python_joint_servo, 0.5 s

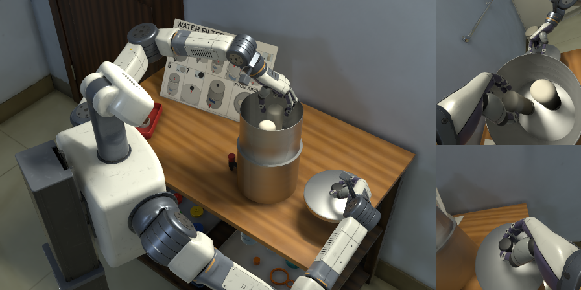R joints 39 38 -27 86 81 -58 26, 637 -165 134, -9 76 -64, 99 12 0, 26, tips 15 25 124, 24 68 125, 6 66 125, -10 43 56, -22 41 51. L joints 99 41 -85 100 85 -66 23, 584 92 279, 1 0 -100, -78 63 0, 54, tips 15 -12 124, 24 -81 126, 6 -81 125, -10 -40 65, -21 -39 58. Torso joints 628. Camera -209 -939 1370, 36 63 -69, 86 -51 -2
right.servo_j([0.679, 0.658, -0.478, 1.507, 1.417, -1.004, 0.451])
right.gripper.move(0.026)
right.move_thumb(0.015, 0.025, 0.124)
right.move_index(0.024, 0.068, 0.125)
right.move_middle(0.006, 0.066, 0.125)
right.move_ring(-0.010, 0.043, 0.056)
right.move_little(-0.022, 0.041, 0.051)
left.servo_j([1.735, 0.711, -1.475, 1.737, 1.484, -1.144, 0.401])
left.gripper.move(0.054)
left.move_thumb(0.015, -0.012, 0.124)
left.move_index(0.024, -0.081, 0.126)
left.move_middle(0.006, -0.081, 0.125)
left.move_ring(-0.010, -0.040, 0.065)
left.move_little(-0.021, -0.039, 0.058)
torso.move(0.628)

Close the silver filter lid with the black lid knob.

right.servo_j([0.680, 0.658, -0.478, 1.508, 1.417, -1.004, 0.452])
right.gripper.move(0.012)
right.move_thumb(0.018, 0.048, 0.118)
right.move_index(0.022, 0.055, 0.122)
right.move_middle(0.006, 0.058, 0.122)
right.move_ring(-0.010, 0.042, 0.056)
right.move_little(-0.022, 0.042, 0.050)
left.servo_j([1.732, 0.712, -1.475, 1.741, 1.482, -1.145, 0.406])
left.move_thumb(0.015, -0.011, 0.124)
left.move_index(0.023, -0.081, 0.126)
left.move_middle(0.006, -0.082, 0.125)
left.move_ring(-0.010, -0.040, 0.066)
left.move_little(-0.021, -0.039, 0.059)
